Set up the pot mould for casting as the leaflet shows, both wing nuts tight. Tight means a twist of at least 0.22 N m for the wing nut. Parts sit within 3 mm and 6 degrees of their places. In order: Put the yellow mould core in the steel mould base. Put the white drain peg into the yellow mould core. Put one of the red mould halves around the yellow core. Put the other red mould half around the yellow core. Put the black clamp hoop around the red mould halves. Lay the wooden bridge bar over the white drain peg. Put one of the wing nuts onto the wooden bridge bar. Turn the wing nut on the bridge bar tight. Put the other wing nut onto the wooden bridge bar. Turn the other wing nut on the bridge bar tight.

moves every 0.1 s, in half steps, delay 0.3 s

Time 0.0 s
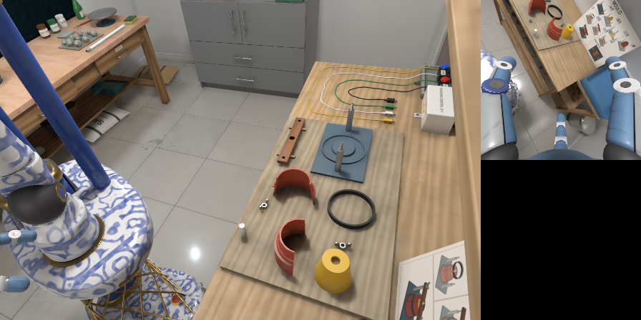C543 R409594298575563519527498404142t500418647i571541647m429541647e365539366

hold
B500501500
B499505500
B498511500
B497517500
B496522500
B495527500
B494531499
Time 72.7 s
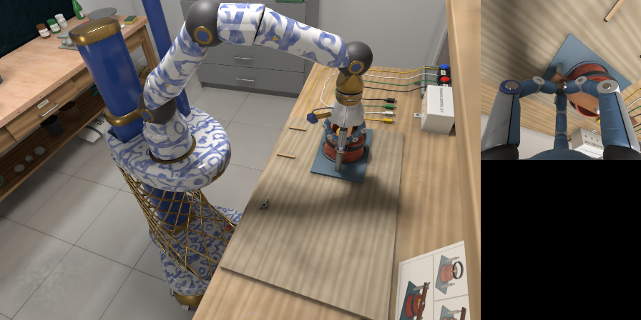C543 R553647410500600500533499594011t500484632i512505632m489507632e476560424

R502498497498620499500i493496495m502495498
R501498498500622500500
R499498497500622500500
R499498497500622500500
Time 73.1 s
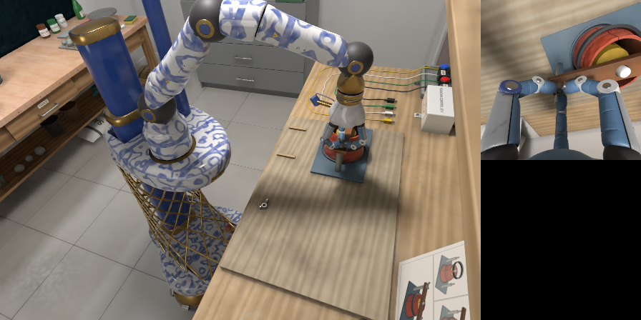C543 R553647409501600500594499533011t500484632i512505632m490507632e477560429

R499498497500622500500
R499498497500624500500i494497495m501496498
R498498499500622500500t500506496
R498498499498624499500i495497496
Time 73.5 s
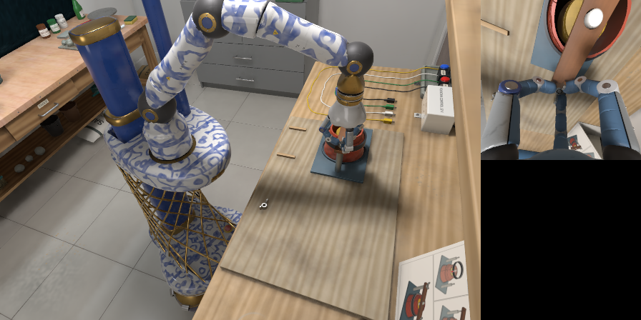C543 R553647409500600500579500439011t500484632i512505632m489506633e479560433

R498500499498622499500e510504531
R497500501500622500500
R497500501500620500500
R497500501499622502500t500505497i497497498
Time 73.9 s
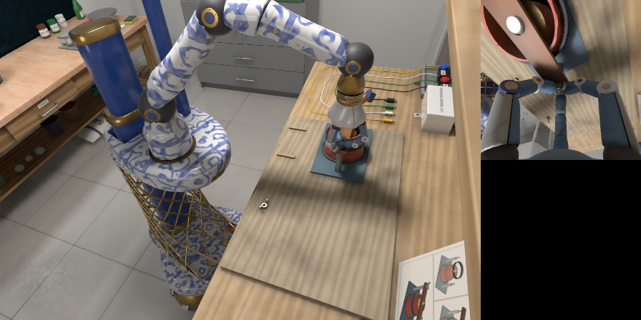C543 R553647409500600500501500400011t500484632i511505631m489506633e480561438

R499500502499624502500t500502499i499499499m501499499
R499500502500614500500t500499500i501500500m499500500
R499500502500572500500t500498500i501501500m499500500
Rt500497500i502501500m498500500
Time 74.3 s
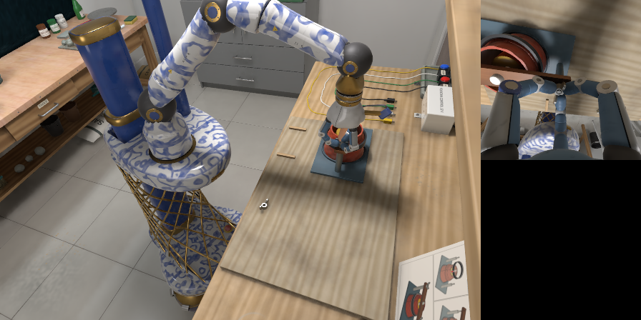C543 R552647409500600500422500437011t500484632i511505631m488506633e482562444

R500500500500500500500t500497500i502502500m497500500
R502498501500484500500m497500500
R500498500500444500500t500493500i508505500m490504500
R501500498500402500500t500488502i512507501m484507499
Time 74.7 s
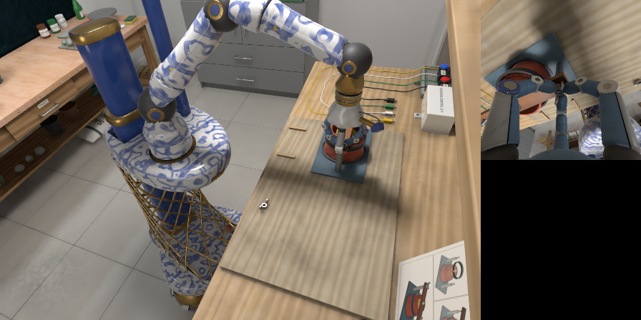C543 R552647409500600500401500487014t500482632i512506632m488508633e483563447

R501500498500384500500t500489501i513508501m485507499
R501500498500382500500t500494500m492504500
R503498499500380500500m498502500
R503498499500378500500
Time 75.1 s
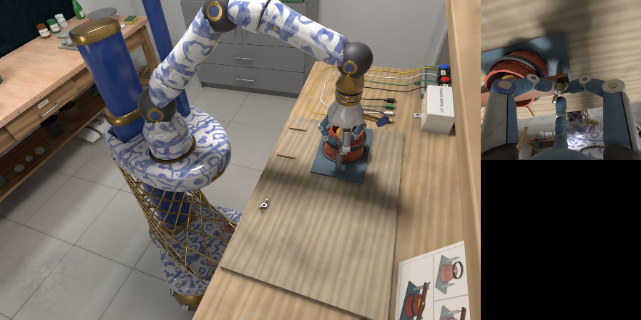C543 R552647409500600500409500460025t500477632i516509632m482510633e482562444

R502500501500378500500m501500500
R500500500502378501500
R500500500502378501500
R500500500501380498500
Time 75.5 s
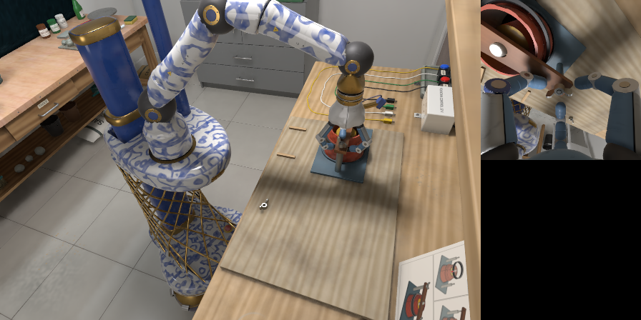C543 R553647409500600499483499401047t500468633i527516633m472516632e481561439

R499500502501380498500
R499498502500380500500
R500500500499380502500
R498500499500380500500e495500484
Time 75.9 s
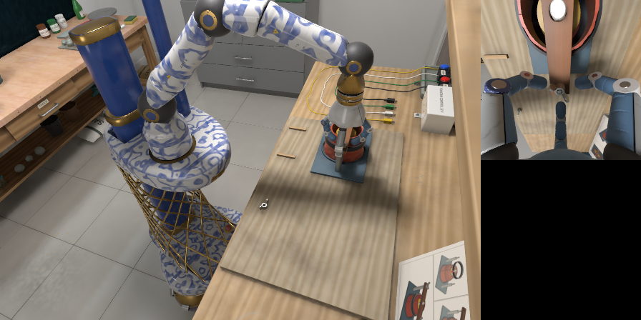C543 R553647409500600499558500419047t500469633i527516633m472516632e479560434

R498500499502380501500
R500498500502378501500
R500500500500380500500
R500500500500378500500
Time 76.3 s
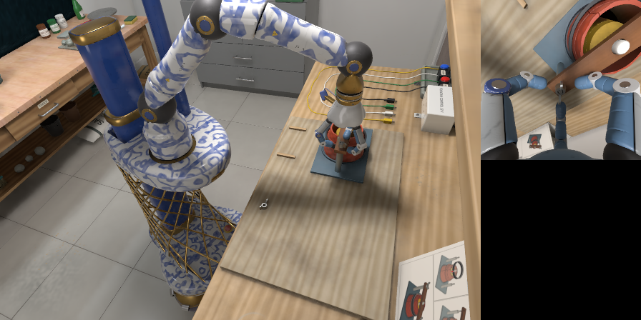C543 R553647409501600499600499504047t500469633i527516633m473516632e477560430

R500500500500380500500
R500500500500380500500
R500498500500382500500
R500498500500380500500t500502500i497499500m502499500
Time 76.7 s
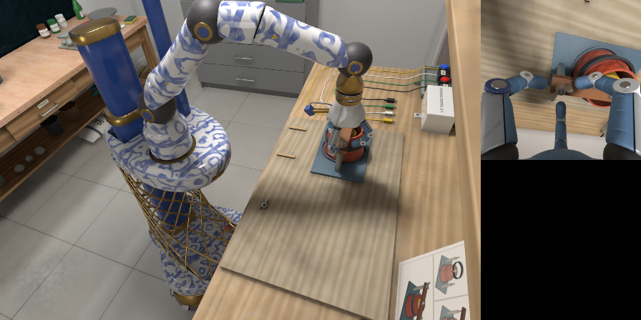C543 R553647409501600500559499581047t500469633i527516633m473516632e476560425

R500500500500380500500t500507500i493496500m507496500
R498500499500386500500t500511500i490494500m510494500
R498500499500430500500t500510500i490494500m510494500
Rt500511500i490494500m510494500
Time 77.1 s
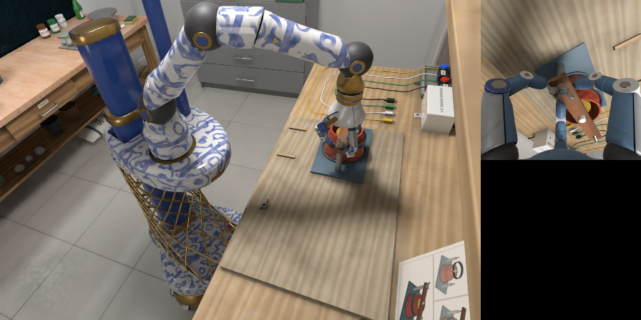C543 R553647409500600501475500597046t500469633i527516633m473516632e475561420

Rt500499499i498499499m501499499
Rt500502498i496498497m504498497
R500500500500500500500t500505496i493496494m507496495
R500498500t500508497i491495495m509495496
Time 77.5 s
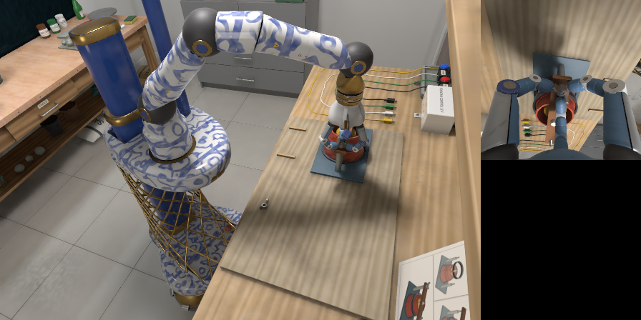C543 R553647409500600500429500570021t500481633i516509633m484509633e474562416

R500498500500508500500t500504499i496498499m504498499
R500498500500550500500t500502499i496498498
R500500500500596500500
R500500500500618500500i495497497m503498498
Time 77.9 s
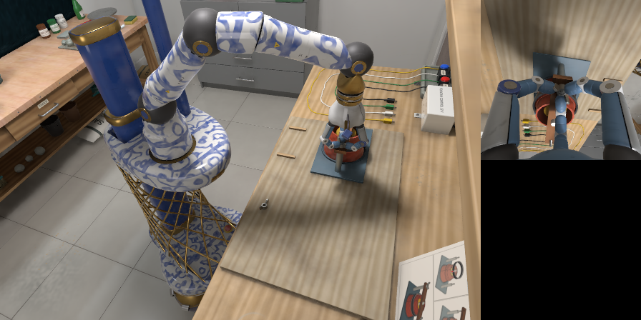C543 R553647409500600500429500570014t500483631i513507630m488507630e475562416

R500500500500620500500t500503498m504498498
R500500500498622499500t500504497i493497496m505498497
R500500500498624499500
R500500500500622500500i493497496
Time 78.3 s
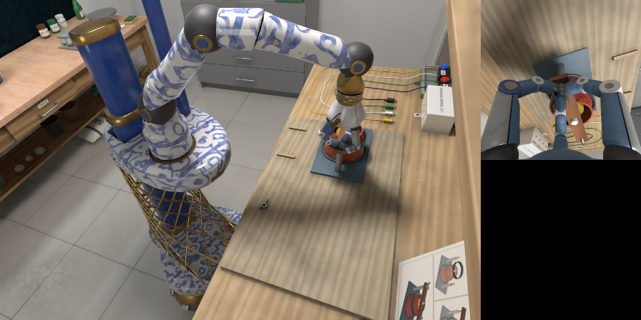C543 R553647409500600501479499598014t500483632i513507631m488507630e475561420

R500500500500622500500m505498497
R500500500500620500500
R500500500500622500500
R500500500500622500500
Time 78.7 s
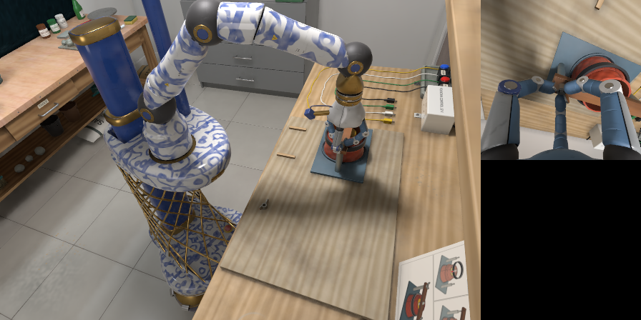C543 R553647409501600500563499577013t500483632i513507631m488506630e476560425

R502498501500622500500
R502498501499622502500
R502500501499622502500
R500500500498622499500
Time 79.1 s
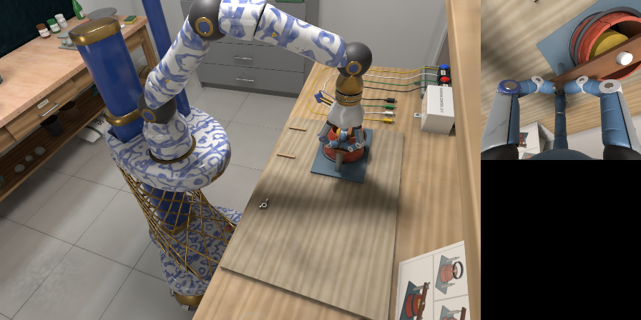C543 R553647409501600500600499500013t500483632i513506631m488506630e477560430

R500498500498622499500e510502531
R501498498500622500500
R503498499500622500500
R503498499500622500500
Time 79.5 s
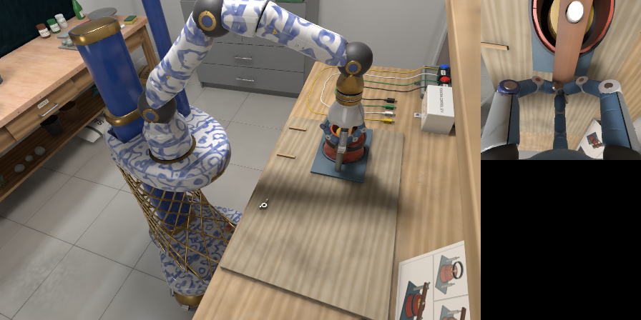C543 R553647409500600500562500421013t500483632i513506631m488505630e479560435

R503498499500624500500
R501498498500622500500
R501498498500622500500
R501498498499622502500t500500499i499500498m501501499
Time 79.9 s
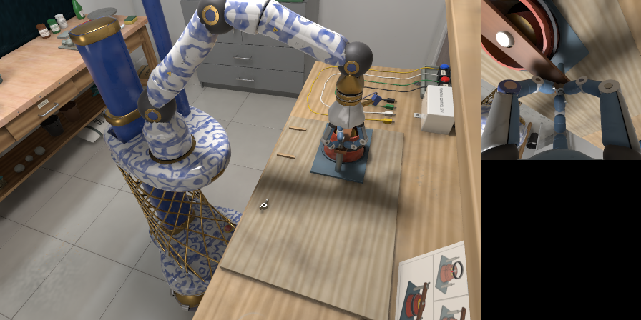C543 R553647409500600500489500401013t500483632i512506631m488505630e481561440

R501498498499614502500t500492501i508505501m492507501
R501498498498572499500t500485501i515509502m486510502
R499500497500530500500t500485501m486509502
R498500499500502500500
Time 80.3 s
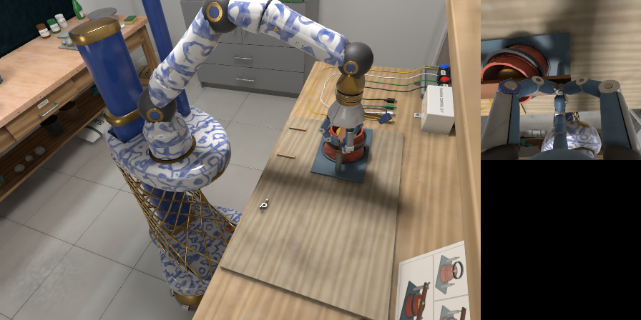C543 R553647409499600500410500457013t500483632i512507631m488506631e483563445

R500500500500484500500t500497500
R499500502500442500500t500501500
R498500499500402500500
R498500499500382500500t500501500
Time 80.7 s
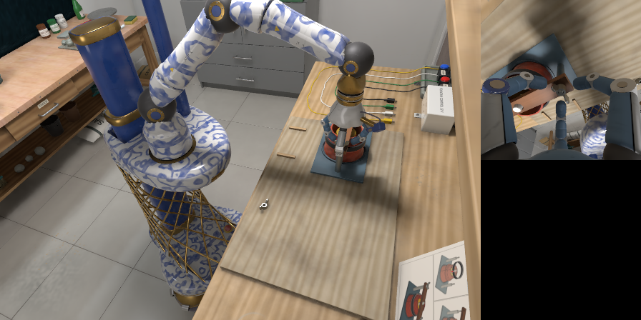C543 R553647409500600500401500487045t500468633i526515633m474515632e484563447

R500500500500378500500
R500500500500380500500
R500498500500380500500
R500498500502378501500
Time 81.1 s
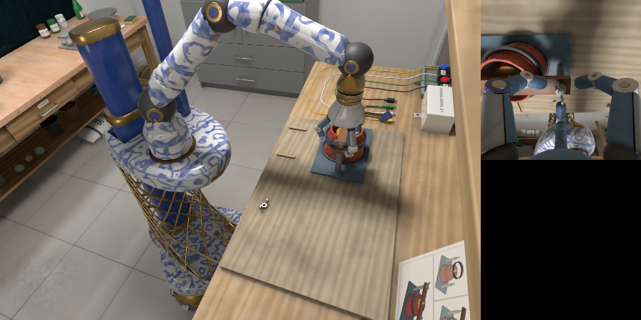C543 R553647409500600500419499442047t500468633i527515633m473516633e482562443

R500500500502378501500
R501500498500380500500
R498498499500380500500e494496483
R498498499502378501500
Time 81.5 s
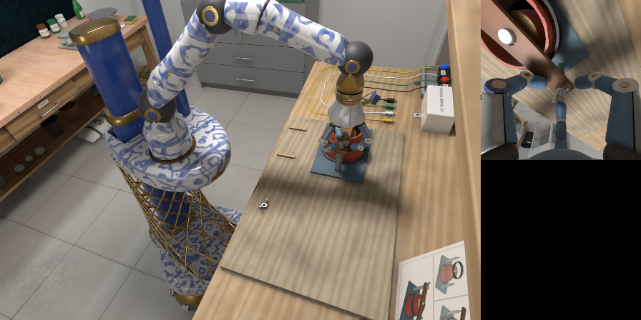C543 R553647409500600499505499400047t500469633i527515633m473516633e480561438

R500500500502378501500
R500500500500378500500
R500500500500380500500
R500500500502380501500
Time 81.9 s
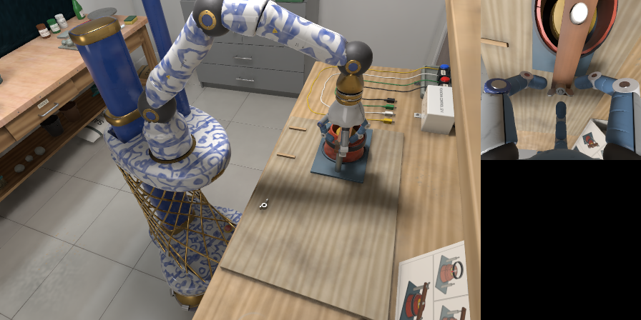C543 R553647409500600499574499432047t500469633i527515633m473516633e479560434

R500500500502380501500
R500500500500380500500
R500500500500380500500
R500500500502380501500
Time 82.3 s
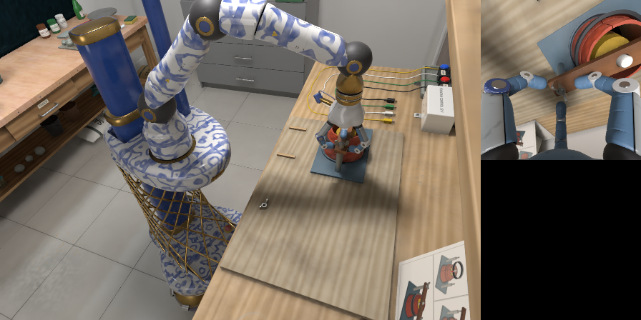C543 R553647409500600500597500526047t500468633i527515633m473516633e477560429

R500498500502380501500
R500498500500378500500
R500500500500380500500t500502500i497499500m502498500
R500502500500378500500t500507500i492496500m507496500
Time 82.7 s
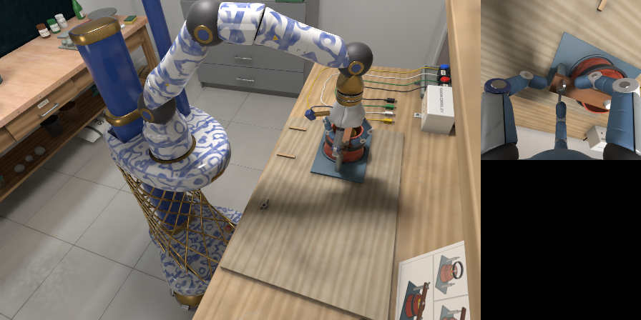C543 R553647409500600500541500591047t500469633i527515633m473516633e476561423

R500500500500388500500t500511500i489494500m510494500
R499498502500430500500t500510500i489494500m510494500
R499500502500472500500t500511500i491494499m510494500
Rt500508500i495497499m504497500
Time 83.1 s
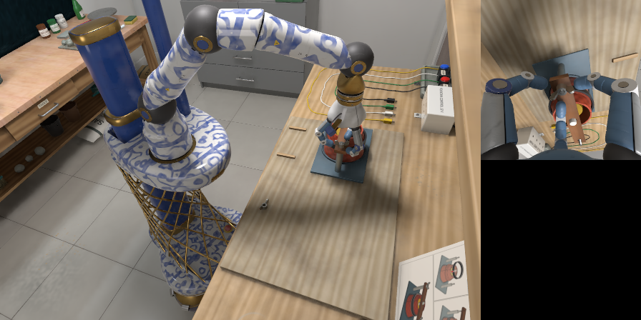C543 R553647409500600500454500589042t500471633i525514633m475515633e475562418

Rt500501500i496498500m505497500
Rt500497499i498500499m501499499
R500498500t500498498i496498497m504498497
hold
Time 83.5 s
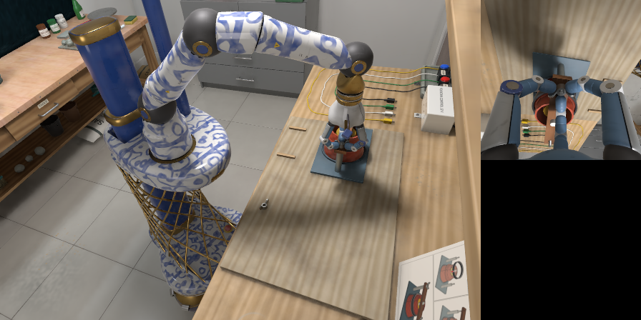C543 R553647409500600500428500570018t500483633i515508633m485509633e475563416

Rt500501499i496498497
R500500500500512500500t500502499i495498497m504498497
R500500500500554500500t500501500i496499498m503499498
R500500500500598500500
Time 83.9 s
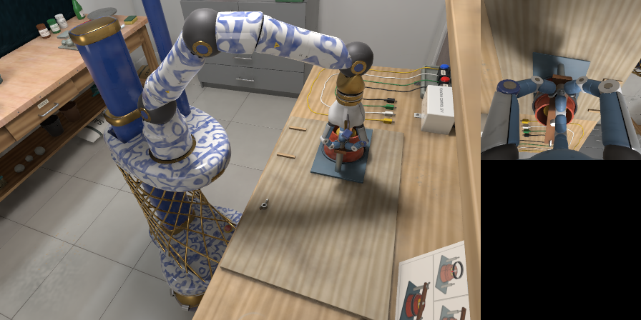C543 R553647409500600500428500570015t500482631i513506632m487507632e474562416

R500500500500618500500i495500498m504498498
R502498501500622500500t500501499i494499497m504497497
R502498501500624500500t500502499i493499496m505496497
R500500500500624500500t500502498i492498495m506496496
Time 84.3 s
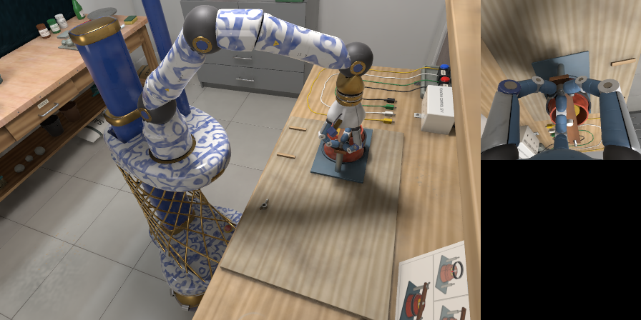C543 R553647409500600500469500595014t500484631i513505632m488508631e475562418

R501500498498620499500t500502499i491498495m506496496e507494532
R501498498498620499500
R501498498500622500500
R501500498500622500500
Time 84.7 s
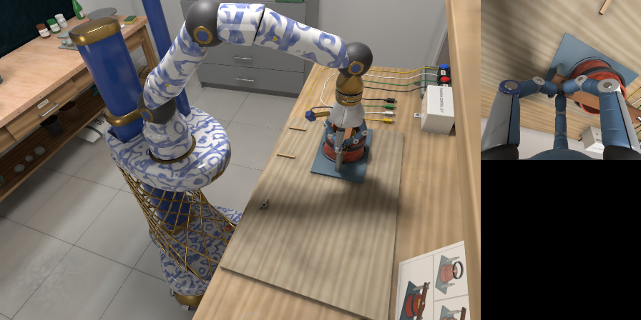C543 R553647409500600501555499583012t500485630i513504632m488507631e476560423

R499500497500622500500
R499498497500622500500i491500495
R499498497500622500500
R498500499500622500500
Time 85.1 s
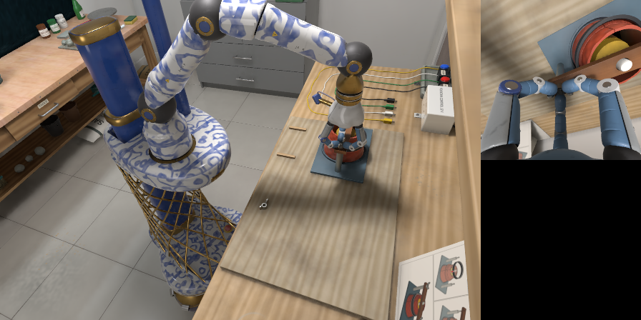C543 R553647409501600500598499521011t500485630i513503632m488506631e477560429

R498500499500622500500t500504499i489499495m509496495
R500498500500622500500
R500498500500624500500
R500500500500620500500
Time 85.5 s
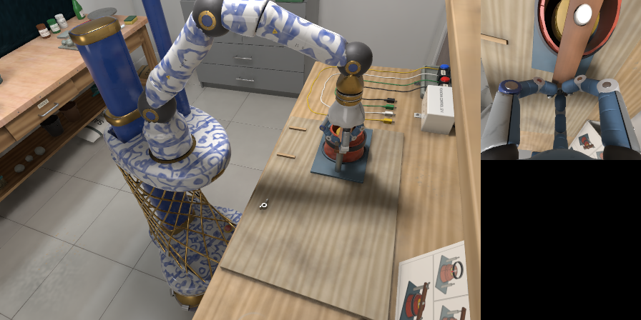C543 R553647409500600500570499429011t500485630i513503632m488506631e479560434

R500500500500622500500
R500500500500620500500
R500500500500622500500i490499494
R500500500500624500500t500502499i493499496m506497496e513512530
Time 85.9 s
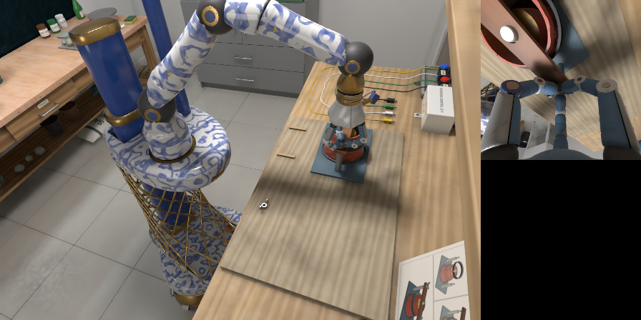C543 R553647409500600500498500400011t500486631i513503633m488506632e480561439

R500500500499622502500t500501500i498500499m502499499
R500500500497608501500t500499500i501500500m499500500
R500500500498568499500t500498500i501501500m499500500
R500500500500526500500t500497500i502502500m498500500
